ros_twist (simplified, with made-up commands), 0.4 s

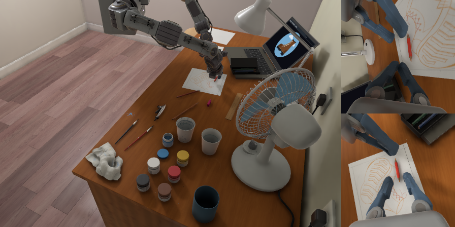R 485 -171 47, 19 54 -82, 95 -32 0, 22. L 508 -102 48, 45 -62 -64, -38 52 -76, 0. Base. Camera 335 -1237 749, -6 73 -68, 100 9 1

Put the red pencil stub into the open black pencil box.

right_twist: {linear: {x: 0.002, y: 0.008, z: -0.010}, angular: {x: 0.00, y: 0.00, z: 0.00}}
right_gripper: {position: 0.022}
left_twist: {linear: {x: 0.000, y: -0.013, z: -0.012}, angular: {x: 0.00, y: 0.00, z: -0.03}}
left_gripper: {position: 0.000}
cmd_vel: {linear: {x: 0.000, y: 0.000}, angular: {z: 0.000}}
